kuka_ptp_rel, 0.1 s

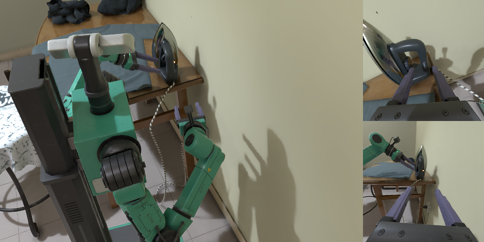R joints 7 15 -28 125 -104 59 -46, 315 132 837, 10 99 -14, 99 -10 1, 62. L joints -48 13 91 133 -87 74 -51, 269 445 837, 84 13 -53, -6 -95 -32, 48. Torso joints 519. Camera 114 -929 1661, 13 77 -63, 97 -24 -10

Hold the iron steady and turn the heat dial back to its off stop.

R: PTP_REL {A1 2.12, A2 -3.17, A3 -3.27, A4 -2.87, A5 -3.40, A6 -1.47, A7 1.13}
L: PTP_REL {A1 0.40, A2 -0.19, A3 0.15, A4 -0.32, A5 0.10, A6 -0.03, A7 -4.58}
